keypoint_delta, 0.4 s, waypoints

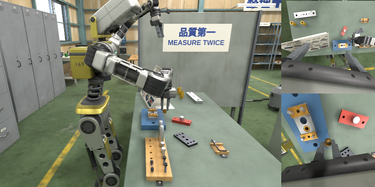R 143 399 975, 0 100 0, 100 0 -1, 20. L 136 -10 1255, 28 96 -8, -28 0 -96, 110. Base. Camera 509, 0 30 95, 100 0 0

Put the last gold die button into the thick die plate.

R458508558521499500480499500 L500500500 B500500500
